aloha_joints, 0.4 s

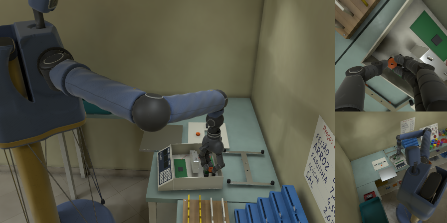R joints 104 74 -120 105 -73 -1 18, 625 -602 87, 0 0 -100, -21 98 0, 13, tips 0 -19 176, 15 16 177, -15 17 177. Torso joints 742. Base. Camera -78 -1553 1048, 39 78 -49, 89 -45 -1
[1.823, 1.299, -2.101, 1.839, -1.276, -0.021, 0.312, 0.09, 0.000, -0.019, 0.176, 0.015, 0.016, 0.177, -0.015, 0.017, 0.177, 0.742, 0.000, 0.000, 0.000]

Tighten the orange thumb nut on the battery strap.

[1.770, 1.309, -2.040, 1.838, -1.284, -0.032, 1.090, 0.00, 0.000, -0.010, 0.172, 0.015, 0.009, 0.174, -0.015, 0.010, 0.175, 0.745, 0.000, 0.000, 0.000]
